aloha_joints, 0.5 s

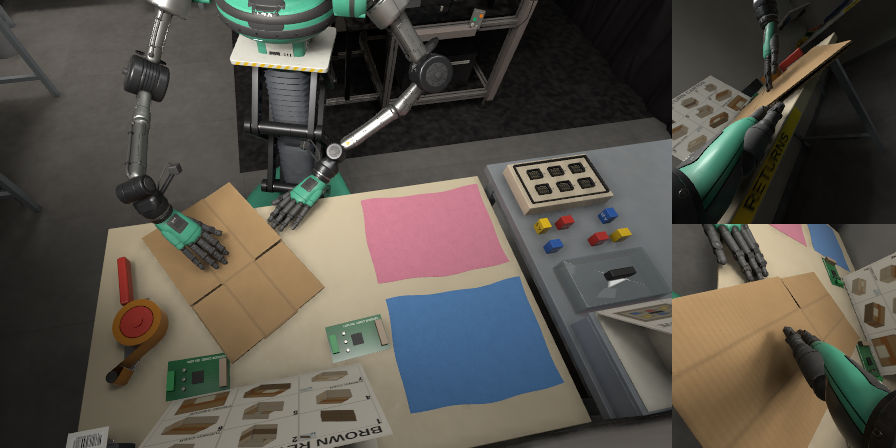R joints 44 20 -38 60 58 -72 -55, 548 -153 821, -6 -20 -98, 32 92 -21, 31, tips 56 104 74, 27 143 97, 5 155 99, -18 145 97, -39 119 89. L joints 15 49 -65 103 -33 -21 77, 386 89 755, 31 -20 -93, -77 52 -37, 29, tips 56 -104 74, 27 -143 96, 5 -153 102, -18 -145 97, -39 -120 89. Torso joints 340. Base. Camera 965 289 1711, -51 -7 -86, -14 99 0
[0.257, 0.849, -1.140, 1.792, -0.573, -0.362, 1.335, 0.31, 0.056, -0.104, 0.074, 0.027, -0.143, 0.096, 0.005, -0.153, 0.102, -0.018, -0.145, 0.097, -0.039, -0.120, 0.089, 0.768, 0.350, -0.663, 1.041, 1.007, -1.263, -0.968, 0.32, 0.056, 0.104, 0.074, 0.027, 0.143, 0.097, 0.005, 0.155, 0.099, -0.018, 0.145, 0.097, -0.039, 0.119, 0.089, 0.340, 0.000, 0.000, 0.000]

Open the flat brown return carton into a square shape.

[0.289, 0.831, -1.157, 1.771, -0.543, -0.362, 1.317, 0.31, 0.055, -0.103, 0.074, 0.027, -0.143, 0.096, 0.006, -0.154, 0.100, -0.018, -0.145, 0.098, -0.040, -0.123, 0.085, 0.788, 0.331, -0.686, 1.000, 0.981, -1.274, -0.958, 0.15, 0.056, 0.104, 0.075, 0.027, 0.143, 0.097, 0.003, 0.144, 0.110, -0.018, 0.145, 0.097, -0.040, 0.122, 0.086, 0.340, 0.000, 0.000, 0.000]
